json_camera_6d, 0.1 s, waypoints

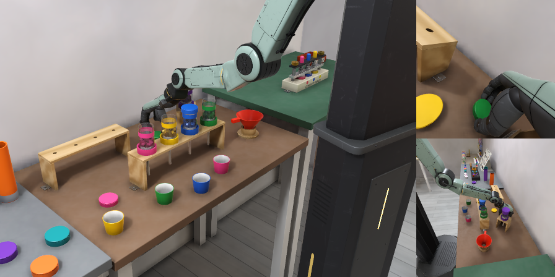R -190 -21 1567, -2 89 46, -80 -29 53, 48, tips 19 19 149, 31 85 150, 8 87 150, -13 48 79. Camera 733, 2 -88 -47
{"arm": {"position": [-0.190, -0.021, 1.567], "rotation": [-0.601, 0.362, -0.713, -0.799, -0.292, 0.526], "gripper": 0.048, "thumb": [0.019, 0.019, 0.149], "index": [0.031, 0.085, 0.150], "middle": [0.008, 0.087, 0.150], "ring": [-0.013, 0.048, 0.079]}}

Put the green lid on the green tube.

{"arm": {"position": [-0.190, -0.065, 1.544], "rotation": [-0.678, 0.331, -0.656, -0.735, -0.327, 0.594], "gripper": 0.031, "thumb": [0.021, 0.043, 0.145], "index": [0.030, 0.073, 0.148], "middle": [0.008, 0.075, 0.146], "ring": [-0.013, 0.048, 0.074]}}
